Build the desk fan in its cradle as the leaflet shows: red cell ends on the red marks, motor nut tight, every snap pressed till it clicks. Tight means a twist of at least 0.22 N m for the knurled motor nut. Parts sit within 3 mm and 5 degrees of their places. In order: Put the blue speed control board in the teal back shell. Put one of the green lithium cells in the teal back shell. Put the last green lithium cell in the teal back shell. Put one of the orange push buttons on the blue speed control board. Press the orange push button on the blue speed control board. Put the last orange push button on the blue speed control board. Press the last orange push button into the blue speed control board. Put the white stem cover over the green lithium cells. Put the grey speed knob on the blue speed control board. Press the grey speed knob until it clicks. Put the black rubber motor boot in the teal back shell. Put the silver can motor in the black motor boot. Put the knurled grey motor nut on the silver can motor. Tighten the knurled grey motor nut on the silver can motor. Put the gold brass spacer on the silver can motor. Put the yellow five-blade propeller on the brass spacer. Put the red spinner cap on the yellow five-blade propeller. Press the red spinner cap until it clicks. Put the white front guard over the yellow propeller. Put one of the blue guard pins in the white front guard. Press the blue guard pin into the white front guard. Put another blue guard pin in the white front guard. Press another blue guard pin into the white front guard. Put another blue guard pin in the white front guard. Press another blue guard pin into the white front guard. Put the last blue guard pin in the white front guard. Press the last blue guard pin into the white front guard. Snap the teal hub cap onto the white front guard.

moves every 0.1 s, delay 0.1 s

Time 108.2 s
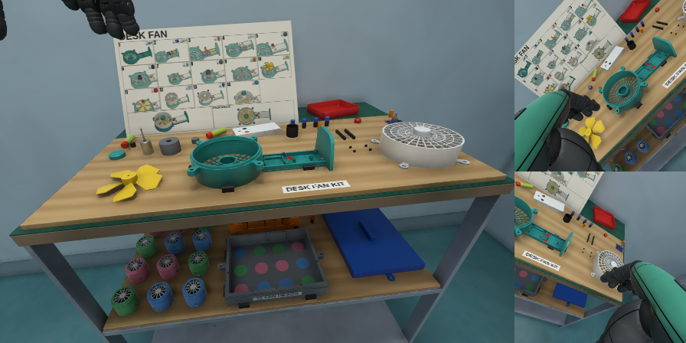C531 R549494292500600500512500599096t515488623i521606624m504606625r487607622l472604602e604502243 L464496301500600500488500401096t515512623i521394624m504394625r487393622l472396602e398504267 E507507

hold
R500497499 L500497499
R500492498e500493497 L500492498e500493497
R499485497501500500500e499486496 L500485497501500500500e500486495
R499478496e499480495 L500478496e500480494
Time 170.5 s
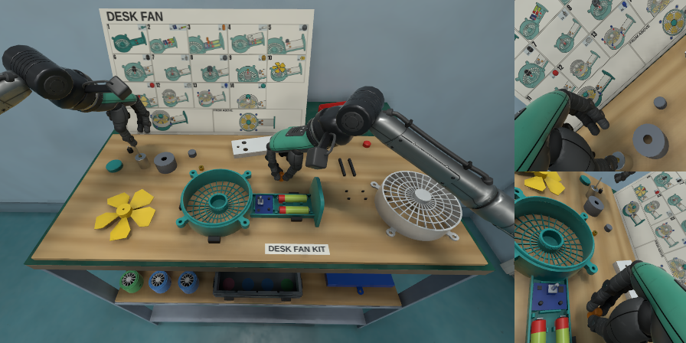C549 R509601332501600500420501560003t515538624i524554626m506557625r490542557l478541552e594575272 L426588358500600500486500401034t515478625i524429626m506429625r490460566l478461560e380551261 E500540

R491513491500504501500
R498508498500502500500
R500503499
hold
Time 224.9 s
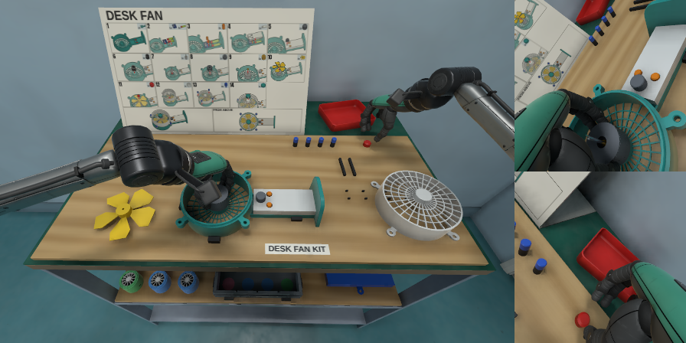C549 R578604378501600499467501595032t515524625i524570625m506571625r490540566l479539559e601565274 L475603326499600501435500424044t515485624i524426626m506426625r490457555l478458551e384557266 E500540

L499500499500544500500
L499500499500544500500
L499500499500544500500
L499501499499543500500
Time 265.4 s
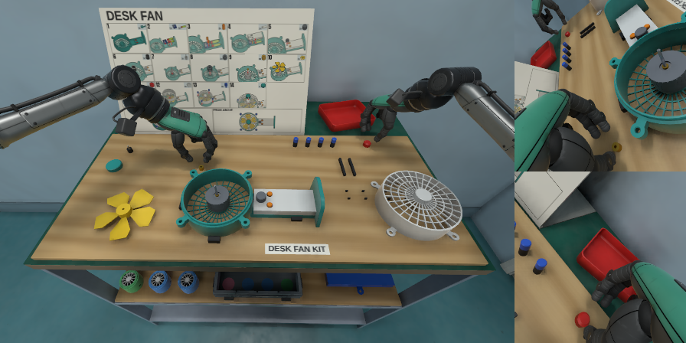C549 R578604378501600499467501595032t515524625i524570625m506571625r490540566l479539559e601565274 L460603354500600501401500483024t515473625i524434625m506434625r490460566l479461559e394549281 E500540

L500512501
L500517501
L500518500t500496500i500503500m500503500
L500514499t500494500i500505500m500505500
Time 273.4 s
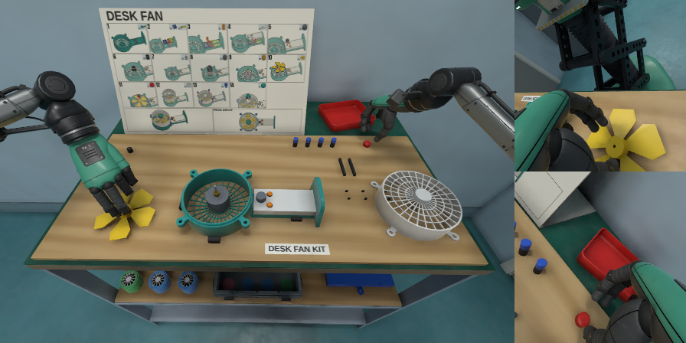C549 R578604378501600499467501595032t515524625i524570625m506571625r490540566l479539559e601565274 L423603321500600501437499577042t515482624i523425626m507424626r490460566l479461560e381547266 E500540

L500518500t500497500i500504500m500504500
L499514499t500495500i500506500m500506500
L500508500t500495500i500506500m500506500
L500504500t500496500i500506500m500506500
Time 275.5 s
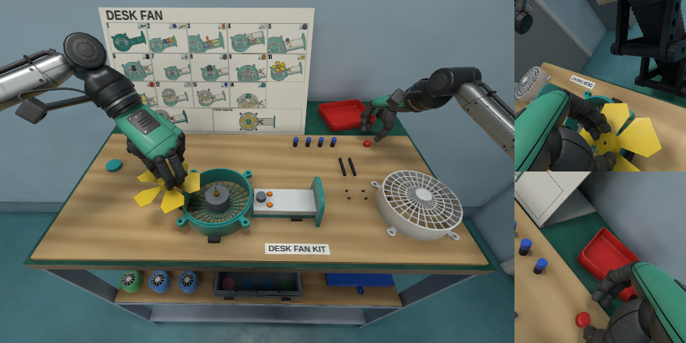C549 R578604378501600499467501595032t515524625i524570625m506571625r490540566l479539559e601565274 L458585324500600500412499548021t515473624i524437626m506437625r490459557l478459552e387543274 E500540

L552494504501483499500r500499499l500499499e515500516
L540502504501487499500
L523511502500492499500
L509513501t501479494r499499499
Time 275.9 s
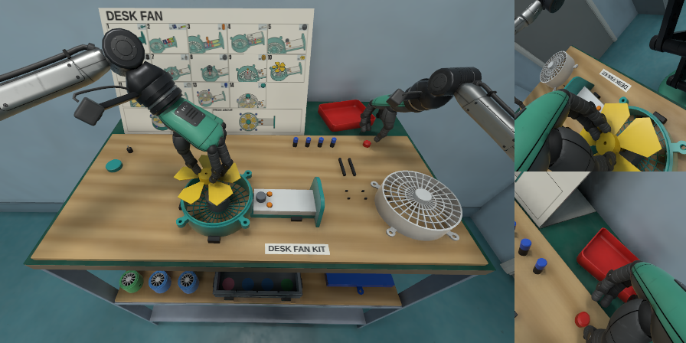C549 R578604378501600499467501595032t515524625i524570625m506571625r490540566l479539559e601565274 L475585325500600500405500531021t515473624i524437626m506437625r490458556l478458551e392544280 E500540

hold
L500502500501500500500
hold
hold
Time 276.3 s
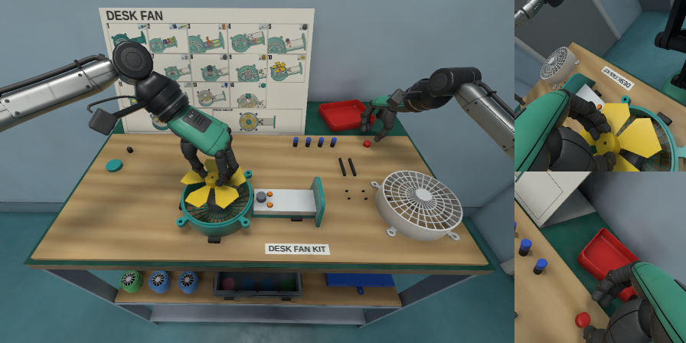C549 R578604378501600499467501595032t515524625i524570625m506571625r490540566l479539559e601565274 L475587326500600501405500530021t515473624i524437626m506437625r490458556l478458551e392545280 E500540

L500500500500500499500
L501502500500501498500
L501504500
L500506500500500499500
L500509500
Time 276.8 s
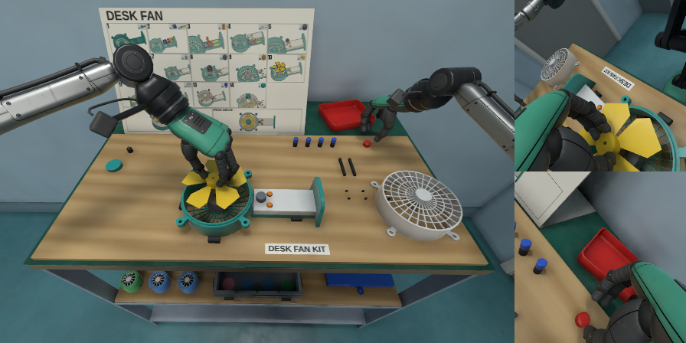C549 R578604378501600499467501595032t515524625i524570625m506571625r490540566l479539559e601565274 L476588326502600501405502531021t515473624i524437626m506437625r490458556l478458551e392546279 E500540

L500513500
L500514499
L500514499
L500509500
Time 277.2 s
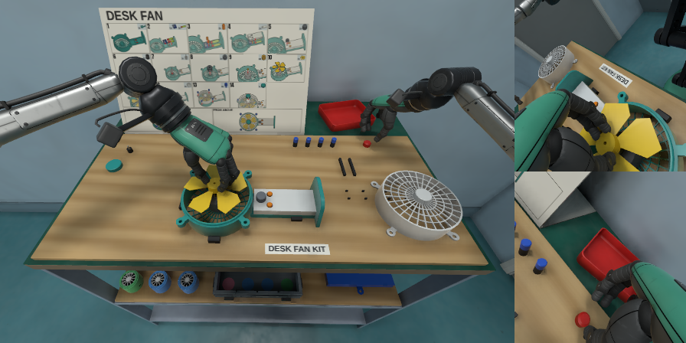C549 R578604378501600499467501595032t515524625i524570625m506571625r490540566l479539559e601565274 L476594326502600501405502530021t515473624i524437626m506437625r490458556l478458551e392548279 E500540

L500505500
hold
hold
hold
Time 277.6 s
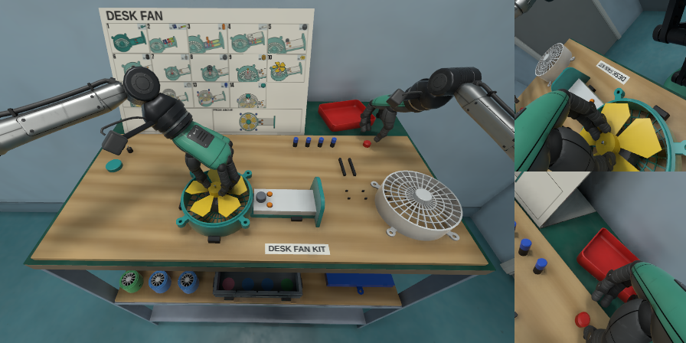C549 R578604378501600499467501595032t515524625i524570625m506571625r490540566l479539559e601565274 L476596326502600501405502530021t515473624i524437626m506437625r490458556l478458551e392549279 E500540

R500506499 L500500500t501489497i499505498m500505498
R501512499 Lt500499500i500501500m500501500
R501518499 Lt500501500i500499500m500499500
R500518500t500504500i500498500m500497500 L500500499t500501500i500498500m500498500
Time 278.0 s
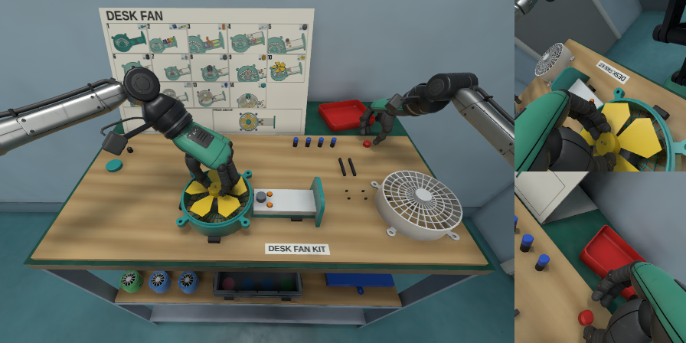C549 R578608377501600499467501595032t515524625i524570625m506571625r490540566l479539559e601566273 L476596326502600501405502530024t515475625i524436626m506436626r490458556l478458551e392549279 E500540

R500515500t500506500i500496500m500495500 Lt500501500i500498500m500498500
R500509500t500506500i500496500m500495500 Lt500502500i500497500m500497500
Rt500506500i500495500m500495500 L500500500t500507500i500492500m500492500r500500503l501502502
Rt500505500i500495500m500495500 Lt500505500i500493500r500501503l501502503
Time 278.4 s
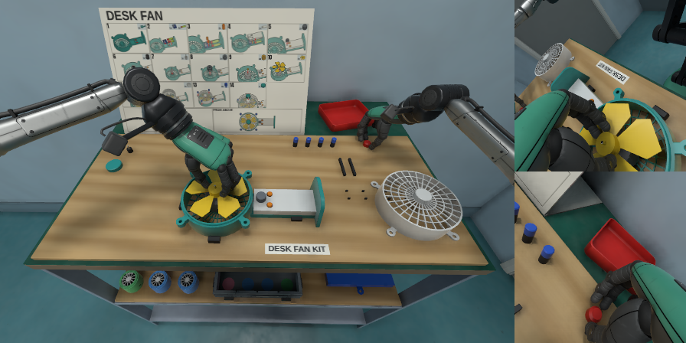C549 R578612378501600499467501595022t515529625i524566625m506565626r490540566l479539559e600567273 L476596326502600501405502530031t515478625i524431626m506432626r490458556l478459552e392549279 E500540

Rt500507499i500495500m500495500 Lt500502500i499496500r500502507l501502506
R500501500t500508499i500495500m500494500 Lr500500504
Rt500504499i500495500m500494500 Lr500500503
Rt501506498i500499499m500498498 Lr500500502l500500502
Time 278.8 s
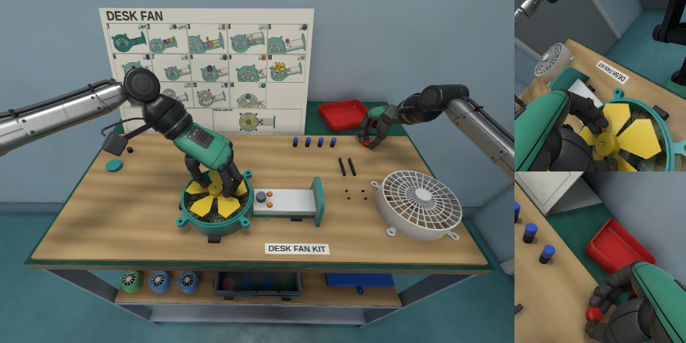C549 R578612377501600499467501595015t514531625i524561626m506560626r490540566l479539559e600567273 L476596326502600501405502530038t515480625i523427626m506427626r490459562l479461557e392549279 E500540

Rt501512496i499497498m500496497r500500498l500500499 Lr500500502l500500502
R499497499t502518495i499495498m500495497r500500497l500500497 L500495500t500504500i500495500m500495500r500500502
R495490497t502518494i499494498m500494497 L499487500t500506500i500493500m500493500r500500502
R486483493t501514496m500494498r500500497l501500497 L491479504500497500500
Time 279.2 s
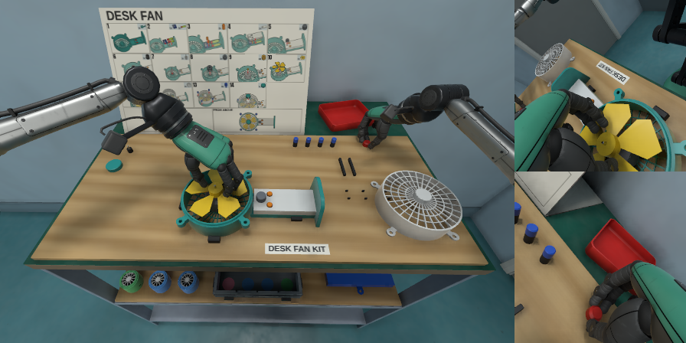C549 R577611377501600499467501594013t515533624i524562625m506561625r490540563l479539557e601567272 L475594326502600501405502530045t514483625i523423626m506423626r490459565l478461559e392548279 E500540

R472480485t501510497i499494498m500494498r500500497 L476475510500492500500r500501501e488487491
R460481479l501501498 L461480516500488500500e482487484
R453483475t501512497r500500497l500500498 L452491520500485500500e481491480
R451485475t501514496i498493498m499493497l500500498 L448501522500483501500
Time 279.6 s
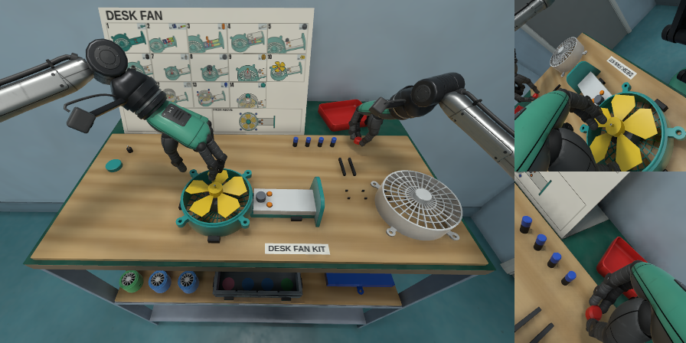C549 R563604370501600500467500595013t515533625i524562625m507561626r490540560l479540554e603567270 L462586332502600501401502516050t514486625i523420626m506420626r490460566l478461559e386544273 E500540

R450487475t501515496r500501497l500500498 L447507523500483501500
R450489474t501515495l500501498 L447511522500483501500
R450489474i499492498m500493497 L448513522500483500500
R450489474r499501499l500501499 L448514522500483500500
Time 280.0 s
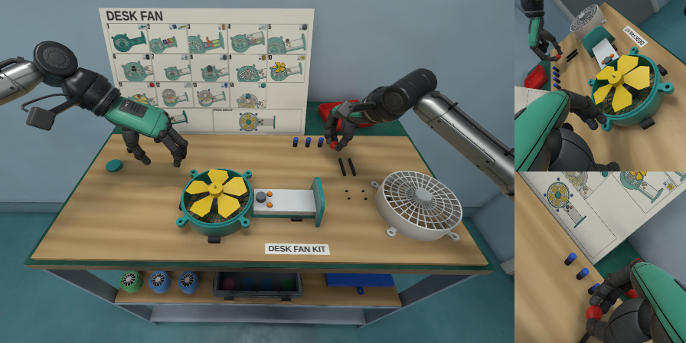C549 R543599359501600500467500595013t515533625i524562625m506560625r491541557l479541552e601570271 L440590341502600501400502492050t514486625i523420626m506420626r490460566l478461559e381544266 E500540

R450489475e487504510 L448515522500483501500
R450490474 L449515522500484501500
R451490475r500501499l500501499 L449515522500484501500e498499497
R450491474 L451516521500484501500e500500500
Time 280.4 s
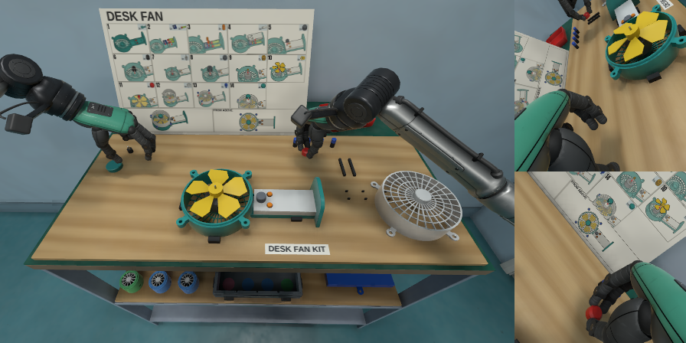C549 R523595349501600500467500595013t515533624i524562626m506560625r490542557l478541551e594572275 L419597349501600501405501469050t515486625i523420626m506420626r490460566l478461559e379544263 E500540

R450491474 L453515520500485501500e501500500
R449490474 L462513516501488501500e502503503
R450491474 L473510511501491501500
R450491474 L485506507501495500500
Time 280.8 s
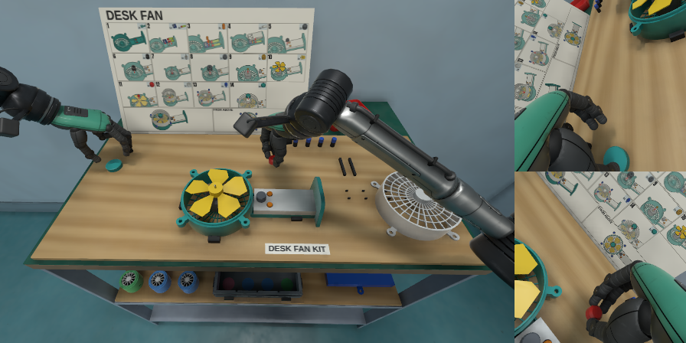C549 R500591337501600500467501595013t515533624i524562626m506560625r490542556l478542551e582574282 L403602356500600501412501452051t514486625i523420626m506420626r490460566l478461559e380545264 E500540

R450493474 L494503502500498500500
R451495475 L499500500
R454497476
R464500481
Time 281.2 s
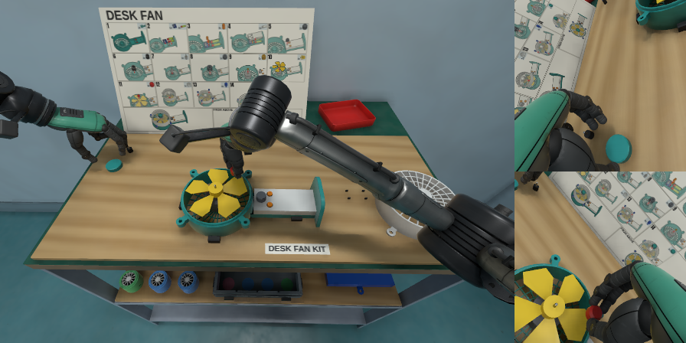C549 R483589328501600500467501595013t515533624i524562626m506560625r490542556l478542551e566575287 L402603356501600501413501451051t514486625i523420626m506420626r490460566l478461559e380545264 E500540

R477506488
R489507494
R496505498
hold
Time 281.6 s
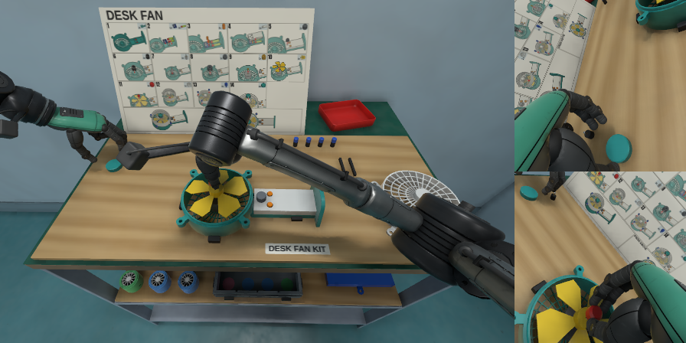C549 R476591325501600500467501595013t515533624i524562626m506560625r490542556l478542551e561576287 L402603356500600501413501451051t514486625i523420626m506420626r490460566l478461559e380545264 E500540

R501500500t500514496r500501500
hold
R501500499501500500500
R501501499502500501500
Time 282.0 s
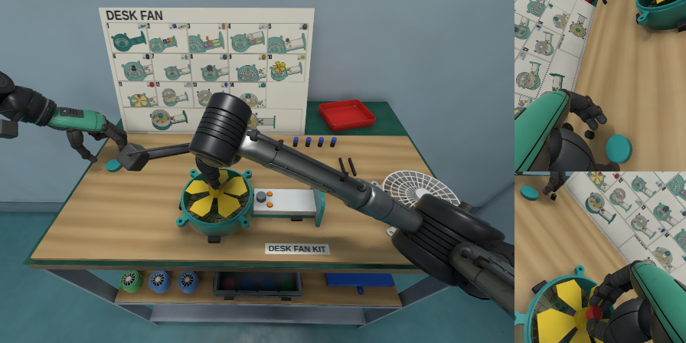C549 R476591325501600500467500595013t514533625i524561625m506560625r490543556l478542551e561576287 L402603356501600501413501451051t514486625i523420626m506420626r490460566l478461559e380545264 E500540

R502502498502500503500
R502504499t501512496m500494497
R501506499501500501500t500510497i499494498m500495498
R500507500
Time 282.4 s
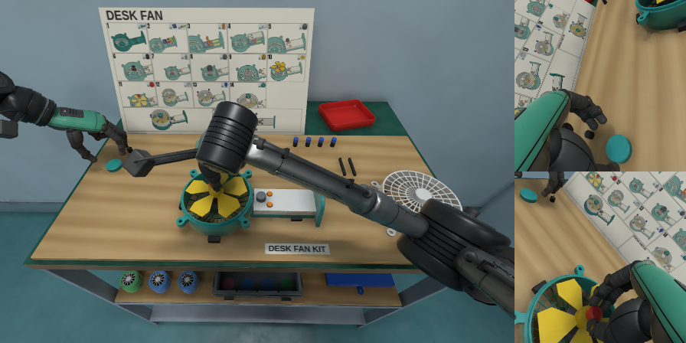C549 R477593325498600502467497594013t514532625i524561625m506560625r490543556l478542551e563578286 L402603356500600501413501451051t514486625i523420626m506420626r490460566l478461559e380545264 E500540

R500506500t501511497
hold
Rt501512497m500494498
hold
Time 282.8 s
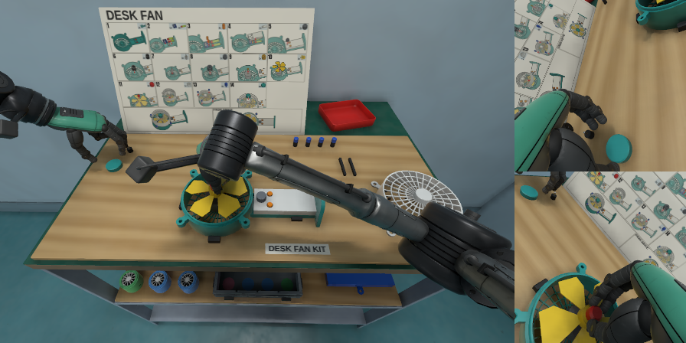C549 R477594325498600502467497594013t514533625i524561625m506560625r490543556l478542551e564578285 L402603356501600501413501451051t514486625i523420626m506420626r490460566l478461559e380545264 E500540

hold
hold
Rt501509498i499495499m500495498
Rt500503499i500498499m500498499
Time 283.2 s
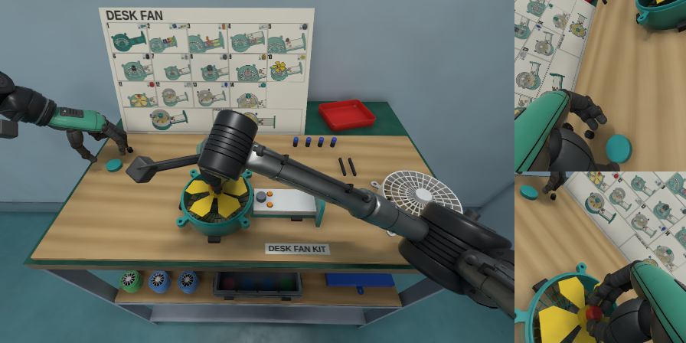C549 R477594325498600502467497594014t514533625i524561625m506561626r490543556l478542551e564578285 L402603356501600501413501451051t514486625i523420626m506420626r490460566l478461559e380545264 E500540

Rt500499500i500501500m500501500
Rt500499500i500501500m500501500
Rt500498500i500502500m500502500
Rt500498500i500502500m500502500
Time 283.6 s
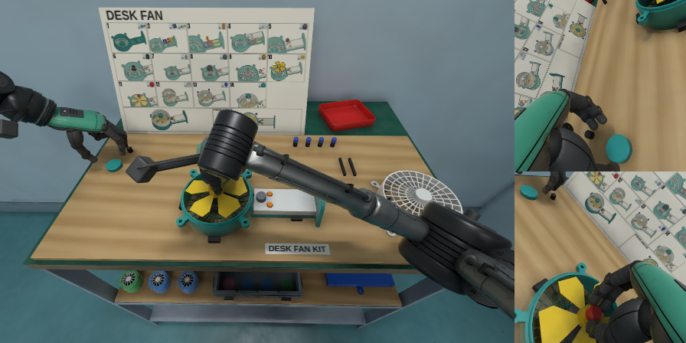C549 R477594325498600502467497594017t514531625i524563626m507563626r490543556l478542551e564578285 L402603356501600501413501451051t514486625i523420626m506420626r490460566l478461559e380545264 E500540

Rt500494500i500505500m500505500r500499501l500499501
Rt500496500r500500503
Ri499502500r500499504l501498505
Rr500498507l500499504
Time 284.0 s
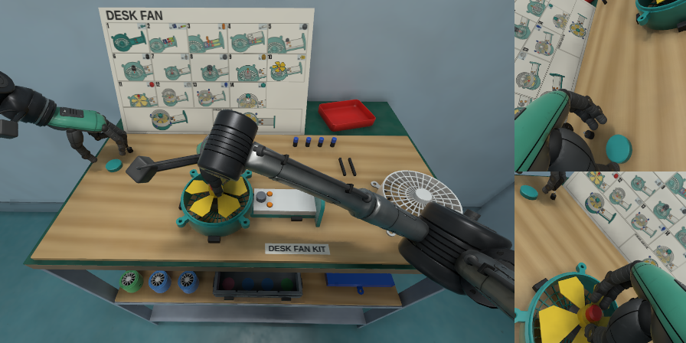C549 R477594325498600502467497594026t514526625i524568626m507567626r490542559l478541553e564578285 L402603356501600501413501451051t514486625i523420626m506420626r490460566l478461559e380545264 E500540

Rl501499506
R500496500t501501500i500499500r500499505
R500492500r500500502l501499503e500494504
R500489499r500500502
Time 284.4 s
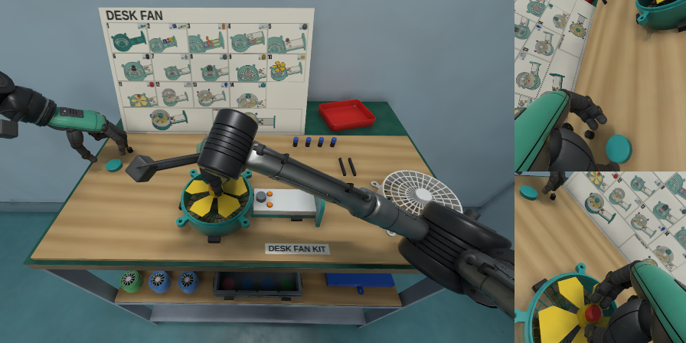C549 R477593325498600502467497594025t515527625i524567626m507567626r490540565l479539558e564577286 L402603356501600501413501451051t514486625i523420626m506420626r490460566l478461559e380545264 E500540

R500490500l500500501
R498493506
R495497512499500498500
R494499514498500498500
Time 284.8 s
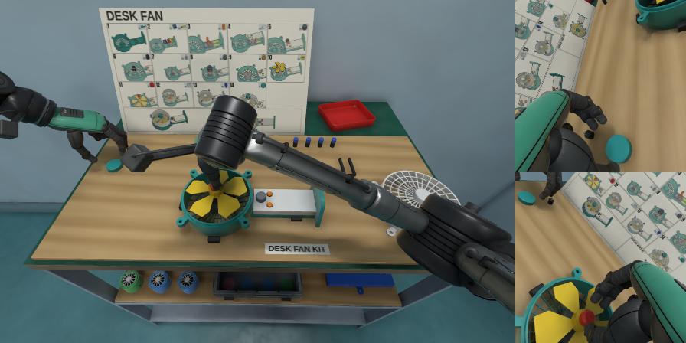C549 R476590327499600502467498594025t515527625i524567626m507567626r490540566l479539559e562575288 L402603356500600501413501451051t514486625i523420626m506420626r490460566l478461559e380546265 E500540

R494500513498500498500
R496501509
R498503503
R501506500
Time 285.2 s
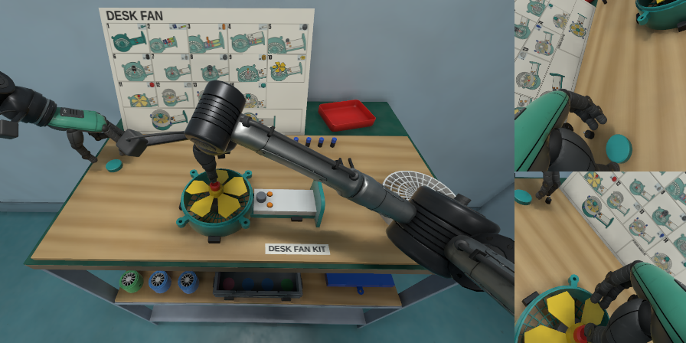C549 R474591331501600500467500595025t515527625i524567626m507567626r490540566l479539559e559574289 L402603356501600501413501451051t514486625i523420626m506420626r490460566l478461559e380545264 E500540

R502508500
R502509501
R502511501t499499500
R502511501
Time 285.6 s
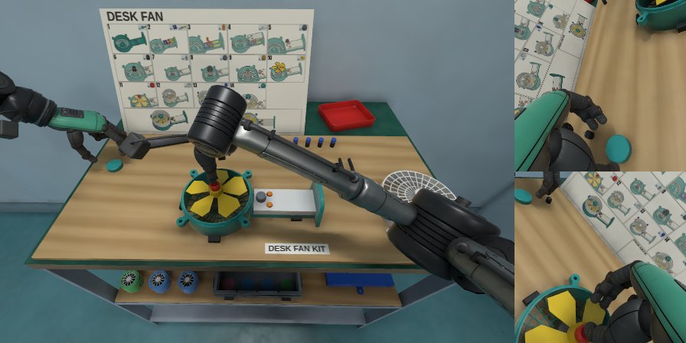C549 R474592331500600500467500594024t516528624i524567626m507567626r490540566l479539559e559575289 L402603357500600501413501451051t514486625i523420626m506420626r490460566l478461559e380546265 E500540

Rt499498500
Rm500499499
Rt498497500
hold
R503504501
R505492501501499499500
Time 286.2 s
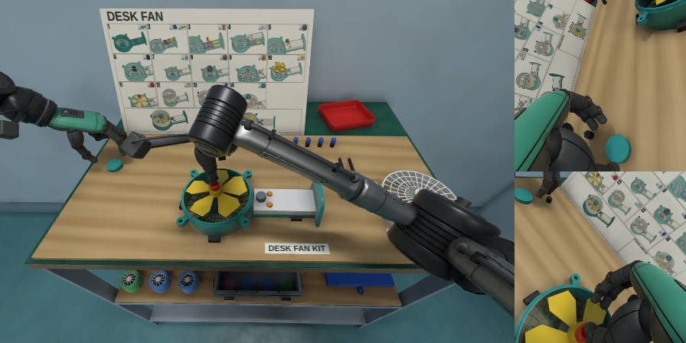C549 R474592331500600499467501594024t516528623i524567626m507566625r490540566l479539559e559575289 L402603357501600501413501451051t514486625i523420626m506420626r490460566l478461559e380546265 E500540

R516483500501494499500t497489501i500507500m500507500
R531481498501487500500t499489501i500510500m500510501
R546488496501482500500t501493500m500508500
R554494496500479500500e559497482
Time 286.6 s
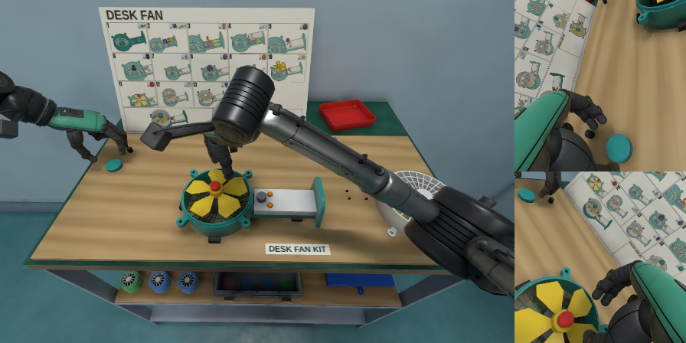C549 R486586330501600501453500588043t514517625i524575626m507575625r490540566l479539559e571574287 L402603356501600501413501451051t514486625i523420626m506420626r490460566l478461559e380545264 E500540

R556497496499478500500
R556499497499478500500
R555500496500477500500
R556501496500477500500
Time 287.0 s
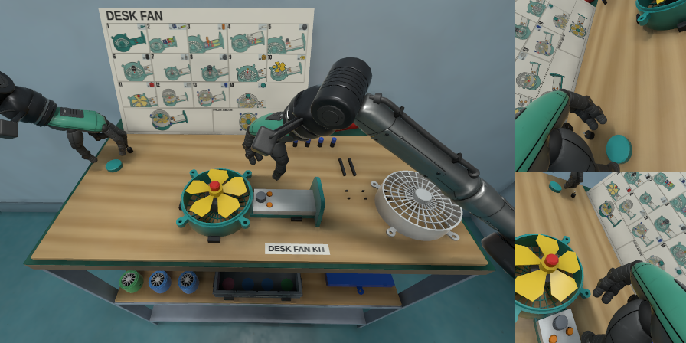C549 R508586329501600501429500570044t515517624i524577626m507576625r490540566l479539559e594571276 L402603356501600501413501451051t514486625i523420626m506420626r490460566l478461559e380545264 E500540

R556501496499477500500
R556502496499478500500
R556503497499478500500
R556503497499478500500
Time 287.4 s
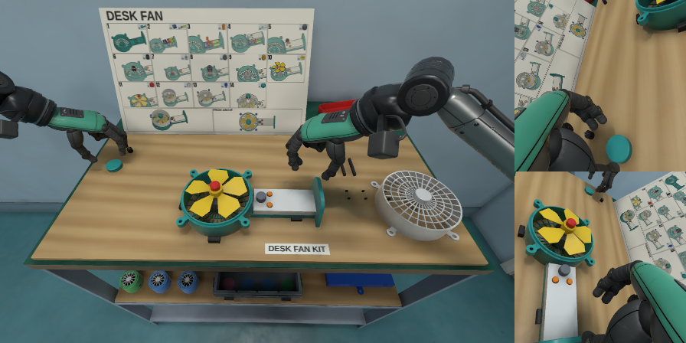C549 R530586327501600501410500545044t515517624i524577626m507576625r490540566l479539559e609566263 L402603356501600501413501451051t514486625i523420626m506420626r490460566l478461559e380546265 E500540

R556503497499477500500
R556503496499477500500
R557504496499477500500
R557504496499478500500
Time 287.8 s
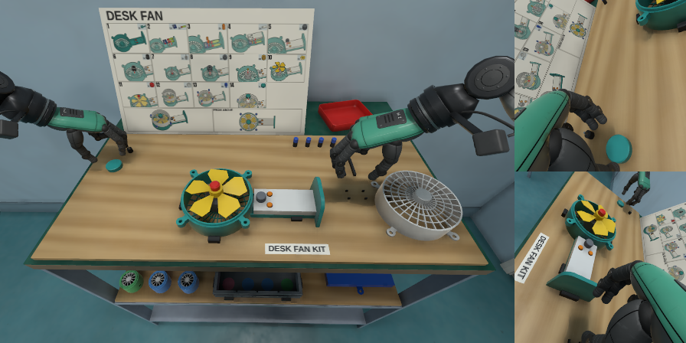C549 R553587326500600501401500514044t515517624i524577626m507576625r490540566l479539559e616560255 L402603356501600501413501451051t514486625i523420626m506420626r490460566l478461559e380546265 E500540

R556505496499478500500
R556505496499477499500
R554506497499478499500
R549506497499480499500
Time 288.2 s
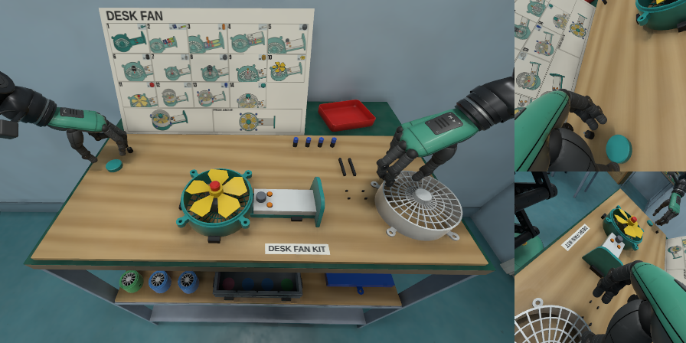C549 R575589324500600501401500484044t515517624i524577626m507576625r490540566l479539559e618558253 L402603356501600501413501451051t514486625i523420626m506420626r490460566l478461559e380546265 E500540

R539508497499484499500
R525510498499489499500
R513509499
R504506500499498499500
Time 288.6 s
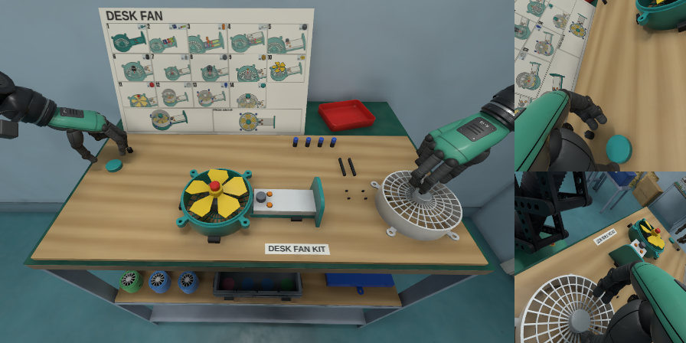C549 R587592323500600500405500468044t515517624i524577626m507576625r490540566l479539559e617558255 L402603356500600501413501451051t514486625i523420626m506420626r490460566l478461559e380546264 E500540

R501502500
hold
hold
R500506499
R499512499
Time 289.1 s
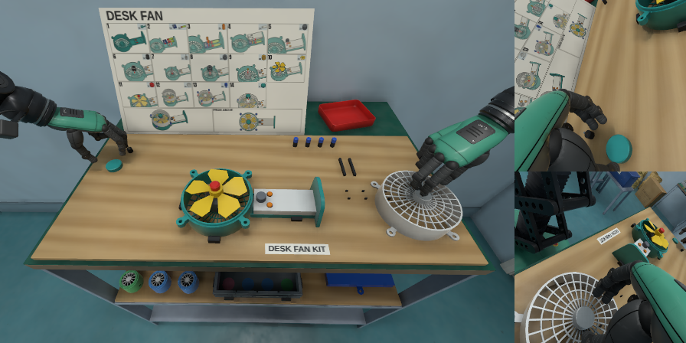C549 R587593323501600500405501467044t515517624i524577626m507576625r490540566l479539559e617558255 L402603356500600501413501451051t514486625i523420626m506420626r490460566l478461559e380545265 E500540

R499517499
R499517500t500503500i500497500m500498500e500501499
R500514500t500505500i500495500m500495500
R500508500t500505500i500495500
